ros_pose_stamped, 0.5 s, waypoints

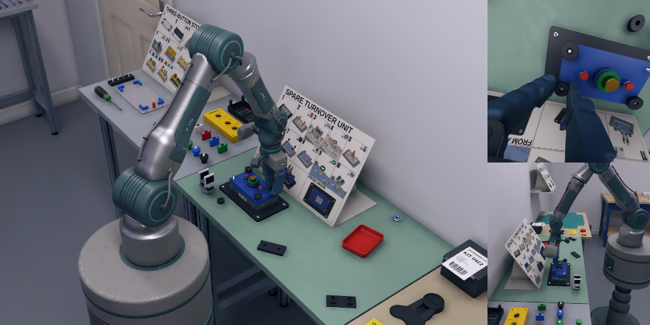R 525 9 925, 0 0 -100, 28 96 0, 23. Base. Camera -745 -1081 2218, 59 56 -58, 68 -74 -2
pose: {position: {x: 0.5246, y: 0.0086, z: 0.9247}, orientation: {x: 0.143, y: 0.990, z: 0.002, w: 0.001}}
gripper: {position: 0.0232}
base: {forward: 0.0000, left: 0.0000, turn_left: 0.000}

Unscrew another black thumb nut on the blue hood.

pose: {position: {x: 0.5126, y: 0.0041, z: 0.9256}, orientation: {x: -0.440, y: 0.898, z: 0.000, w: -0.004}}
gripper: {position: 0.0004}
base: {forward: -0.0003, left: -0.0004, turn_left: 0.000}
